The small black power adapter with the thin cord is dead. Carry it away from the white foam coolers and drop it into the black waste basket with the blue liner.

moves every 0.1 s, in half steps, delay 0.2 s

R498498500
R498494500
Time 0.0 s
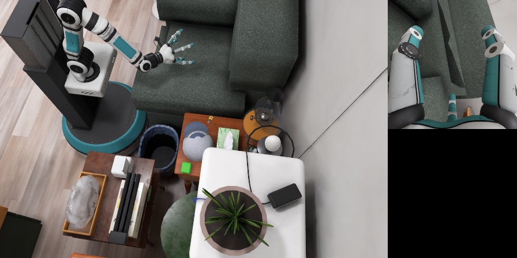C565 R484809516582515555557474422158t500410647i585472647m553573647r447573647l415472647e371720490

R498486498e500488500
R498476498e504476499
R498466498e504464499
R498456500e498460500
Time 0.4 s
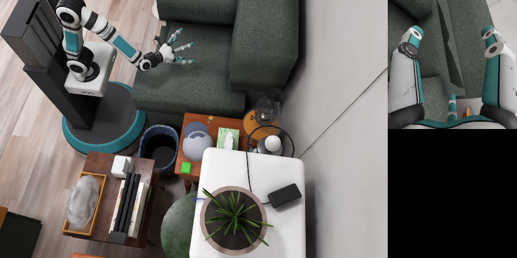C565 R484807516582515555557474422158t500410647i585472647m553573647r447573647l415472647e370719490

R498446500e489456502
R498448500e492456500
R498454498e498458500
R498456498e500460500
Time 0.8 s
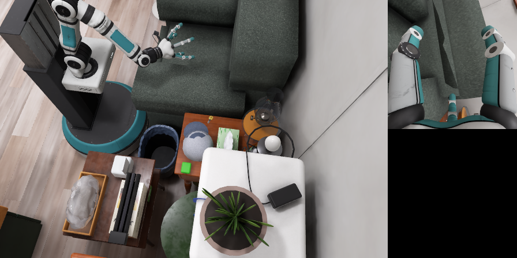C565 R484797516582515555557475422158t500410647i585472647m553573647r447573647l415472647e369710490

R498456498e500460500
R498456500e500458500
R498458500e504458501
R498456500e500458500
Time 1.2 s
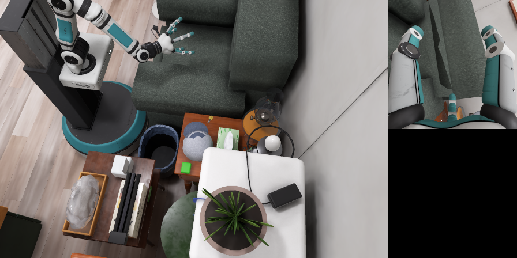C565 R484788516582515555557475422158t500410647i585472647m553573647r447573647l415472647e369701490

R498458498e500460500
R498458498e500460500
R498458498e502460500
R498458500e502458500
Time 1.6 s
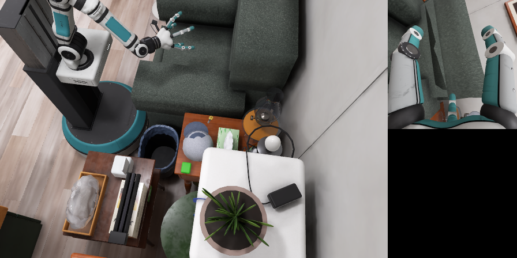C565 R484779516582515555557475422158t500410647i585472647m553573647r447573647l415472647e369692490

R498458500e502458500
R498458498e502458500
R498456498e500458500
R498458498e502458500
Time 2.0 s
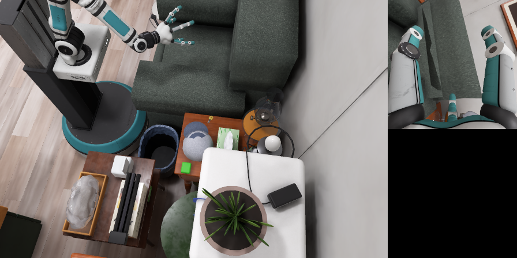C565 R484770516582515555557475422158t500410647i585472647m553573647r447573647l415472647e369683490

R498466500e508460500
R498476500e511470498
Re506486499
R496496497
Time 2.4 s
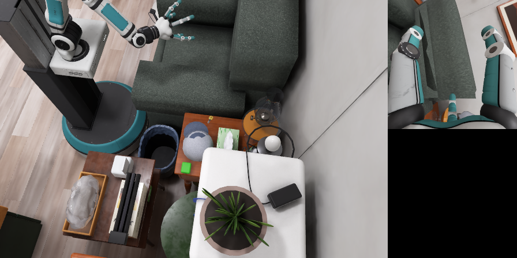C565 R485762516582515555557474422158t500410647i585472647m553573647r447573647l415472647e370674490

hold
hold
hold
R503498476501504506500t500501500i499500500m499499500r501499500l501500500
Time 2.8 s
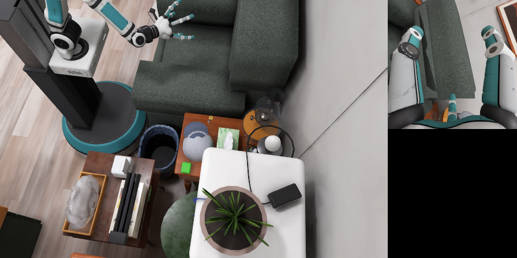C565 R484762516582515555557474422158t500410647i585472647m553573647r447573647l415472647e370672490

R503498452502508513500t500504500i496501500m497496500r503496500l504501500
R505498430501514516500t500508500i493503500m496494500r504494500l507503500
R506498414500518520500t500510500i491503500m495492500r505492500l509503500
R509498402499522524500t500510500i490503500m494492500r506492500l510503500
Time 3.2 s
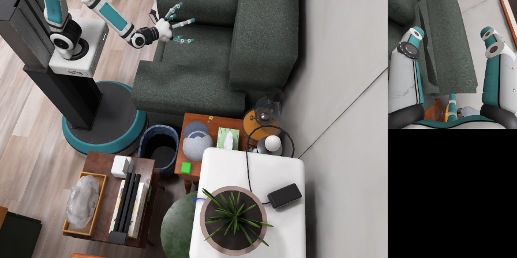C565 R485762509583520552555479419157t500413647i583473647m551570647r449570647l417473647e369672490

R510498396499524526500t500508500i490503500m494492500r506492500l510503500
R510498396499526526500t500506500i490503500m494492500r506492500l510503500
R510498394497528524500t500505500i490503500m494491500r506491500l510503500
R512498394498530522500t500506500i490504500m494491500r506491500l510504500
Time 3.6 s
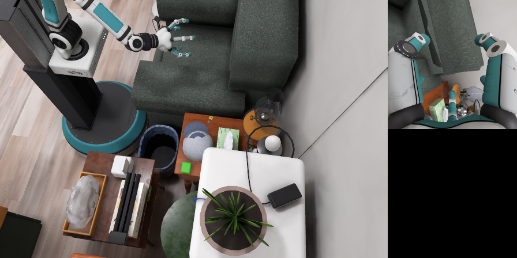C565 R487763488586535538544488411133t500425647i571477647m544560647r456560647l430477647e364671488

R514498395498532520500t500507500i490504500m494491500r506491500l510504500
R516500397497532518500t500508500i490504500m493491500r507491500l510504500
R518500397495534517500t500508500i489503500m493491500r507491500l511503500
R522500396495534515500t500508500i489503500m493491500r507491500l511503500
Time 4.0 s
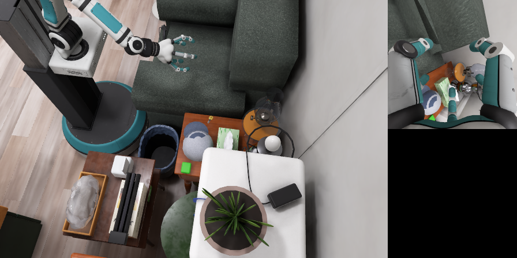C565 R490763464585549519525493404111t500433647i559481647m537550647r463550647l441481647e363671487

R524500397495534513500t500508500i489503500m493491500r507491500l511503500
R527502399496534509500t500508500i489504500m493491500r507491500l511504500
R531502402495534507500t500509500i489504500m493490500r507490500l511504500
R535502403493534505500t500510500i488504500m493490500r507490500l512504500
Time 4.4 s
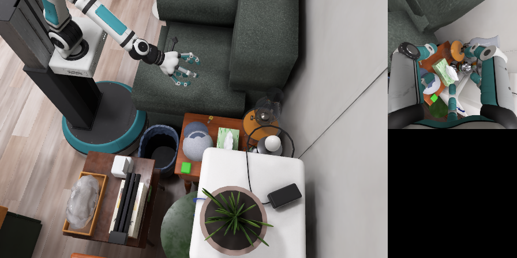C565 R495764441581558496502491400087t500443647i546485647m528539647r472539647l454485647e367672484

R537502403491534502500t500511500i494502500m497495500r503495500l506502500
R541502404492534498500t500511499i495502499m497496499r503496499l505502499
R542502408493532497500t500511499
R542502416493530495500t500503499i494502498m496495498r504495498l506502498
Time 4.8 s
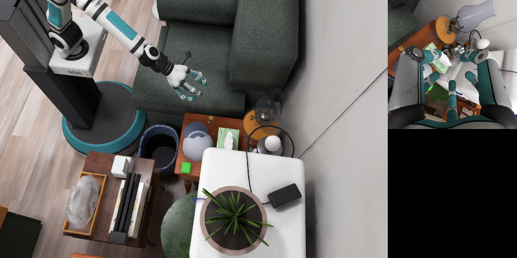C565 R502765419576560474477486404063t500455647i535489647m522530647r478530647l465489647e376675478

R541500426491526492500t500509497i483505494m490486494r510486494l517505494
R543500427490524488500t500501500i500500501m500500501r500500501l500500501
R550500420489526484500t500503501
R559502416488526479500t500500501i502499501m501502501r499502501l498499501
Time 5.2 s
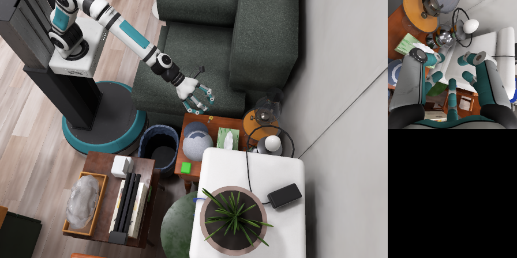C565 R511766400571555455457483411043t500465645i525492644m516522644r484521644l475492644e387681472

R561504416488524477500t500501501i504498501m502503501r498503501l496498501
R562504418487522473500l498499500
R562506422485520471500
R561508426486516469500
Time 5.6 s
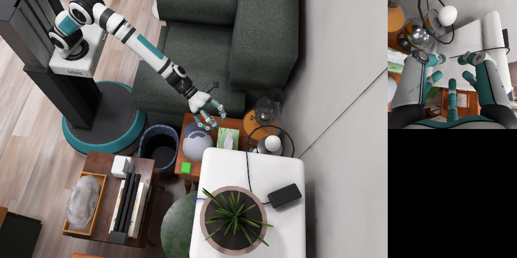C565 R523766381568540438439484423049t500465646i530490646m518526646r482526646l470490646e400692465

R560506432486512467500
R554506441486510469500
R546506452487508471500
R535506464488504475500
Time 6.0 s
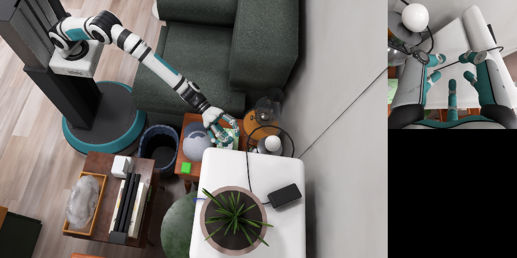C565 R536766364566518427427492432052t500465647i532489647m520527647r480527647l468489646e413710456

R525504476492502480500
R515502487494500487500
R507500497495500493500
hold
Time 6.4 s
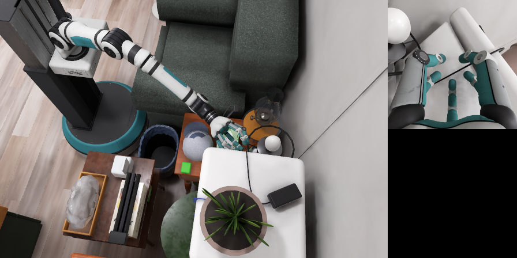C565 R543767356565502424424500435052t500465647i532489647m520527647r480527647l468489646e420727452

hold
hold
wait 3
R496496501
hold
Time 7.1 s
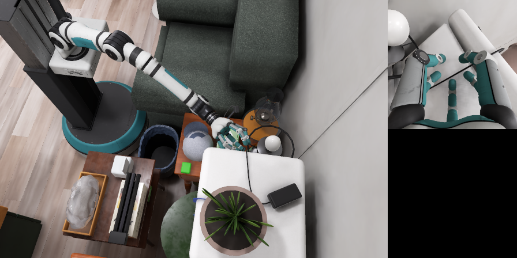C565 R544767356565499424424500435052t500465647i532489647m520527647r480527647l468489646e421729451

hold
hold
R497498495
R498498487
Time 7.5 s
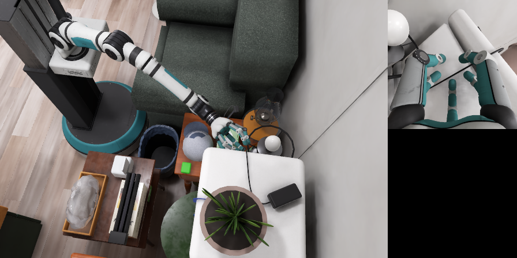C565 R544767356565500424424500435052t500465647i532489647m520527647r480527647l468489646e421729451

R501498484
R505498485
R507498487
R506496491
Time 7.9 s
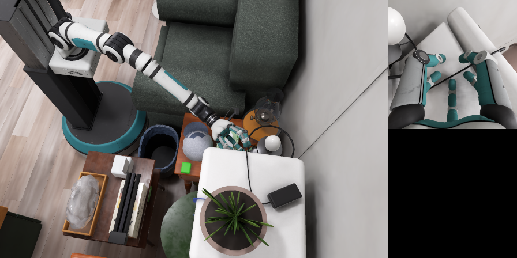C565 R544767353565500424424500435052t500465647i532489647m520527647r480527647l468489646e421731450

R501498496
R498496500500500500500
hold
Rt500502500i498501500m499498500r501498500l501500500
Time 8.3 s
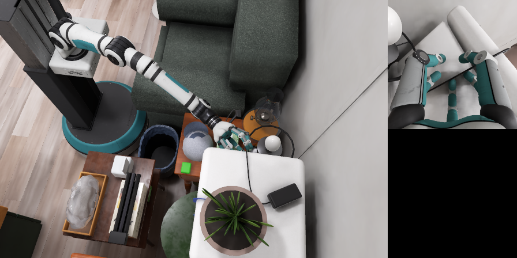C565 R546767351565500424424500435052t500465647i532489647m520527647r480527647l468489646e422735449

Rt500505500i495502500m497496500r503496500l504501500
Rt500505500m497496500r503496500
Rt500505500i495502500m497496500r503496500l504502500
Rt500505500i495502500m497496500r503496500l504502500
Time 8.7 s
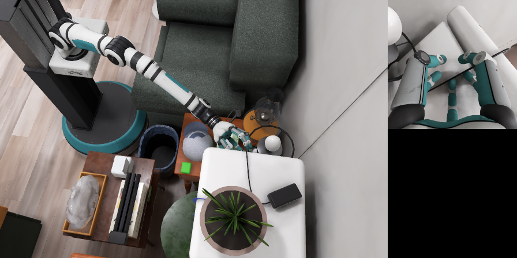C565 R546767351565500424424500435046t500469647i530490647m518525647r482525647l470490646e422735449

Rt500505500i495502500m497496500r503496500l504502500
Rt500505500i495502500m497496500r503496500l504501500
Rt500505500i495502500m497495500r503495500l504501500
Rt500505500i495502500m497495500r503495500l504501500
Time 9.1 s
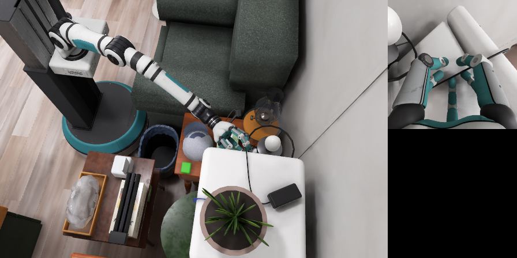C565 R546767351565500424424500435035t500475647i524492647m515521647r485521647l474492646e422735449

Rt500505500i494501500m497495500r503495500l504501500
Rt500505500i494501500m496495500r504495500l505501500
Rt500505500i494502500m496495500r504495500l505501500
Rt500505500i494502500m496495500r504495500l505502500
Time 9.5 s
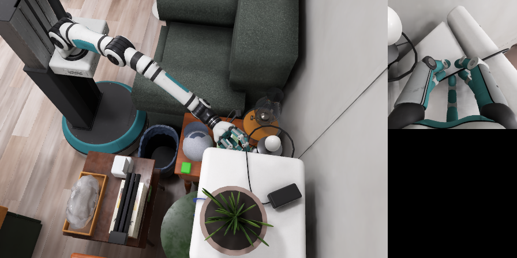C565 R546767351565500424424500435023t500481647i519494647m512515647r488515647l479493647e422735449

Rt500506500i494502499m496495499r504495499l505502500
Rt500505500i493502499m496494499r504495499l505502500
Rt500506500i493503499m496494499r504495499l506502500
Rt500506500i493503499m496494500r504495500l507502499
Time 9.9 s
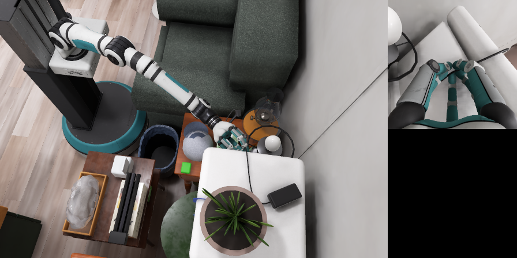C565 R546767351565500424424500435010t500487647i513495648m508511648r492510647l483494647e422735449

Rt500506499i491504500m495492500r505493501l508503498
Rt500507499i492503499m494492499r506492500l509503498
Rt500509499i495502496m497495496r506492498l504501498
Rt500509498r506492496
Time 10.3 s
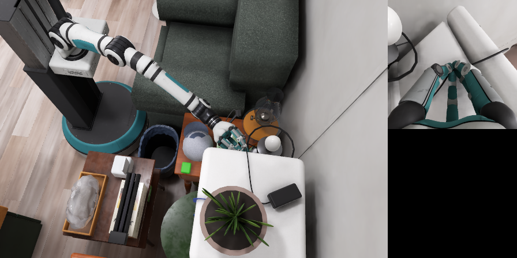C565 R546767351565500424424500435005t500491648i512495651m507510651r494508651l485495649e422735449

Rt500515492i476509489m486480489r513482489l520506489
Rt500522483i462513479m477468478r521469476l532511478
Rt500529476i453516466m471460466r527462464l539513468
Ri454516463m472461464
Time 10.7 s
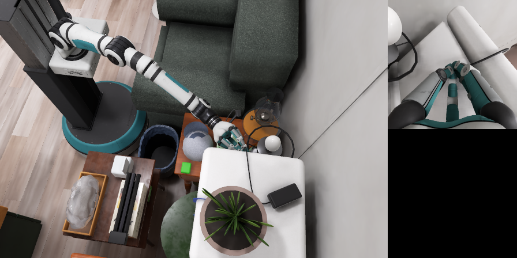C565 R546767351565500424424500435001t500493650i510495652m507509652r496506651l488496648e422735449

Rt500530478l534513470
Rt500529478
hold
R498494502
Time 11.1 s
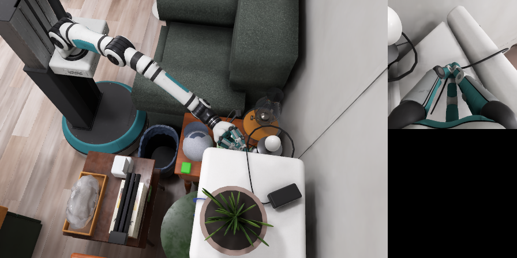C565 R546767351565500424424500435000t500493648i508496651m505506651r496504650l491495647e422735449

R496478501505498495500
R494458501510494490500
R491438502517492485500
R491430504520490481500
R491424504524490480500
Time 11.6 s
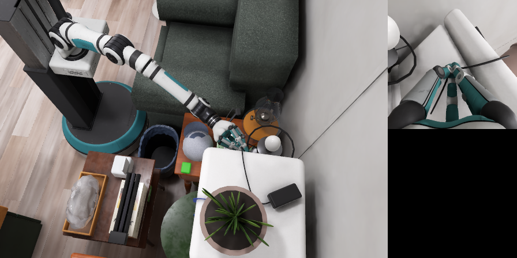C565 R545763351567500426426505433000t500493648i508496651m505506651r496504650l491495647e420731449

R491424502526490479500
R489420502527490477500
R490424500528490479500
R487424495528492479500
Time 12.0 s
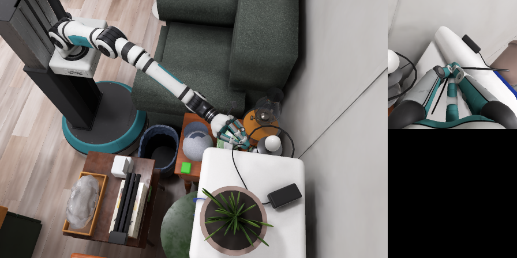C565 R544747352572502431433528431000t500493648i508496651m505506651r496504650l491496647e416721449

R483426491529494477500
R479430482528496479500
R475432473528498479500r526465466
R469442461530500479500
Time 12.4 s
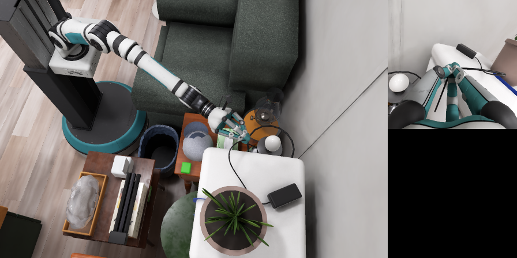C565 R542732351577504436444553436000t500493648i508496651m505506651r496504650l491495647e411714449

R466452455530504479500
R465462449530506481500
R463472448530506481500
R467480451526508483500
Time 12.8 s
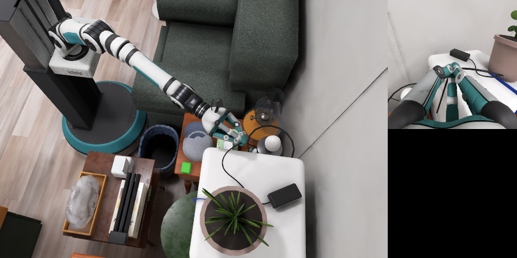C565 R536719343577506437453573450000t500493648i508496651m505506651r497504650l491495647e408712446

R469486458521508486500
R475490469518508489500
R480492476514508492500
R488494488507506495500
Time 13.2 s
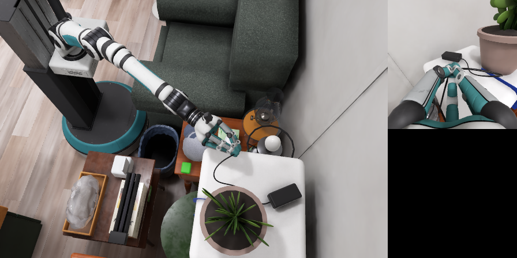C565 R529715332575509435462587468000t500493648i508496651m505506651r497504650l491495647e406716441

hold
hold
hold
hold
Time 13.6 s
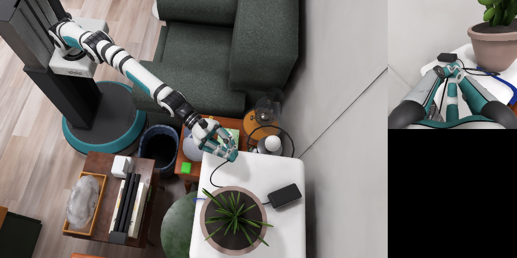C565 R527714328573511432464590476000t500493648i508496651m506506651r497504650l491495647e406718440

hold
R497496504
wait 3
R498496502
R498490502e502498498
R497482504e500486498
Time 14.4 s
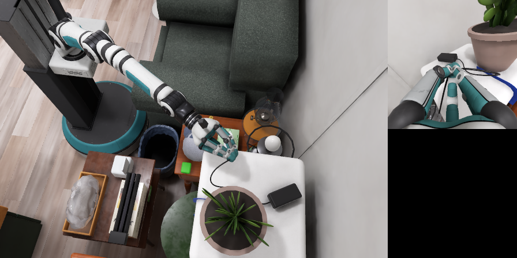C565 R527714329573511432464590476000t500493648i508496651m506506651r497504650l491495647e406718440

R497472504e500478498
R497466504e502472498
R498460502e502466498
R498452502e502462498
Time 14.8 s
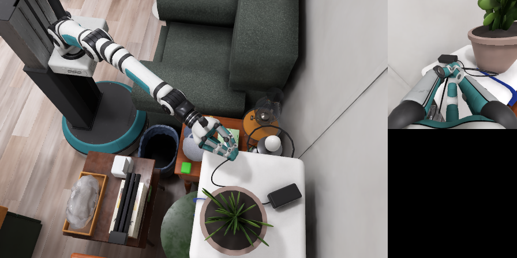C565 R527711329573511432464590476000t500493648i508496651m506506651r497504650l491495647e406715440

R498446502e502462498
R497446504e502462498
R497450504e502464498
R497454504e500462498
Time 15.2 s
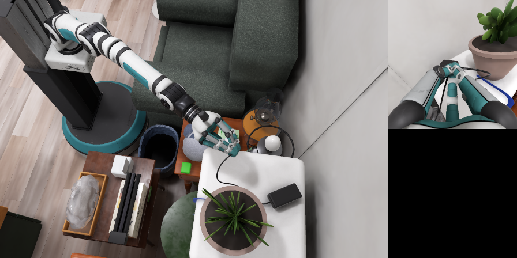C565 R527701329573511432464590476000t500493648i508496651m506506651r497504650l491495647e407706440

R498454502e500462498
R498452502e500460498
R496454501e500458498
R495454503e500458500
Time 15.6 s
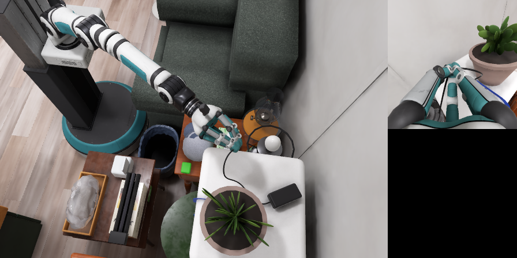C565 R527691329573511432464590476000t500493648i508496651m506506651r497504650l491495647e407697440

R497454504e500462498
R497454504e502462498
R497456504e500462498
R497458504e500462498
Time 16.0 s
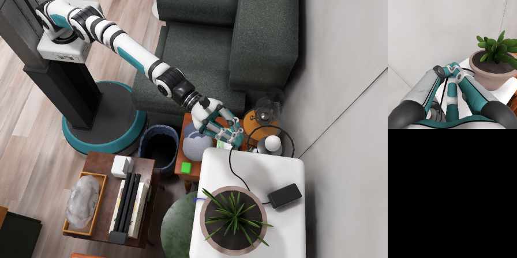C565 R527682329573511432464590476000t500493648i508496651m506506651r497504650l491495647e407688440

R497456504e502464498
R498456502e500464498
R496454501e500462498
R495456503e500460498
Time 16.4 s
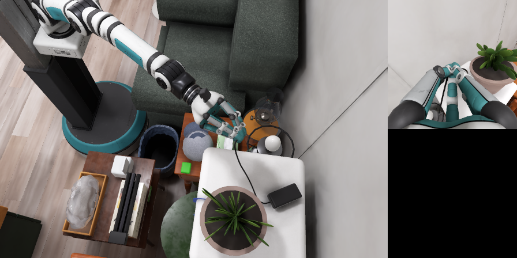C565 R527673329573511432464590476000t500493648i508496651m506506651r497504650l491495647e407679440

R495454503e500462498
R497454504e502464498
R497454504e502462498
R497456504e500460498
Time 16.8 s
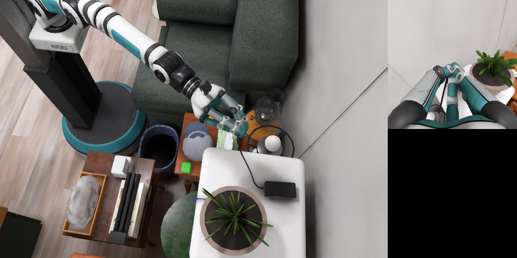C565 R527664329573511432464590476000t500493648i508496651m506506651r497504650l491495647e407669440

R495454503e500460498
R495454503e500462498
R495456503e500464498
R497456504e502464498
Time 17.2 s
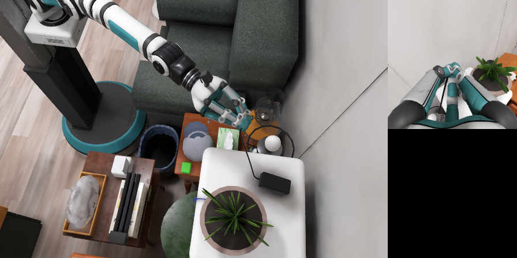C565 R527655329573511432464590476000t500493648i508496651m505506651r497504650l491495647e407660440

R497454504e502462498
R497456504e500460498
R495462503e500458500
R495470503e500462500
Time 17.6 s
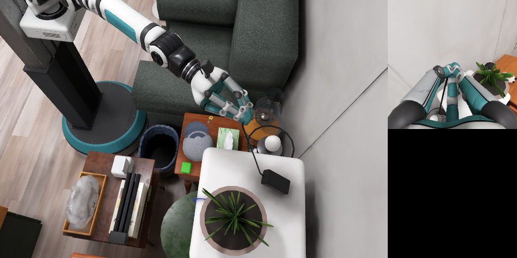C565 R527646329573511432464590476000t500493648i508496651m505506651r497504650l491495647e407651440

R495478503e500478498
R497488504e502494498
R497492504
hold
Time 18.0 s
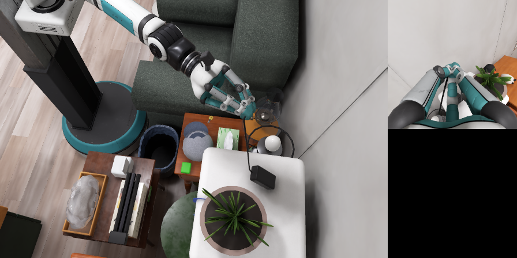C565 R527640329573511432464590476000t500493648i508496651m505506651r497504650l491495647e406643440

hold
hold
R495488503498498498500
R495480503
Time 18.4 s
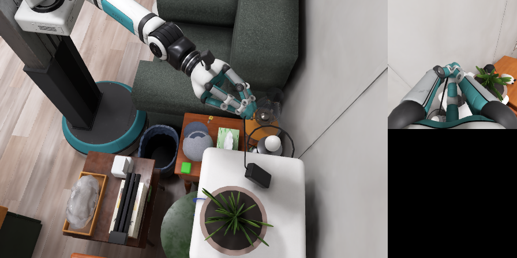C565 R527639329573511432464590476000t500493648i508496651m505506651r497504650l491495647e407642440

R495476503496500497500
R497478504
R497482504498500498500
R495484503498500498500
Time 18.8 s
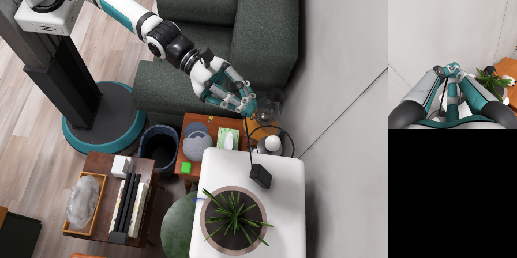C565 R527637329573509433465590474000t500493648i508496651m505506651r497504650l491495647e406642440

R495486503498500498500
R495486503498500498500
R495490503
R495490503498500500500
